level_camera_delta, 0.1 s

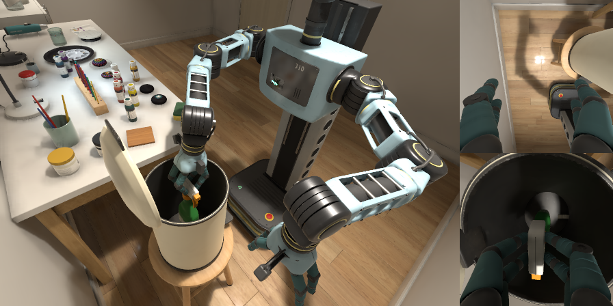R -85 554 418, -14 98 -11, 77 18 61, 18, tips 19 -17 130, 19 18 131, -19 18 131, -19 -17 130. L 138 494 176, 0 100 0, -63 0 78, 112, tips 19 66 131, 19 -66 131, -19 -66 131, -19 66 131. Camera 1360, 5 70 71, 100 -7 0

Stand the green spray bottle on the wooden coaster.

R503430510500500500485t500518492i500472486m500472485r500526487 L500500500
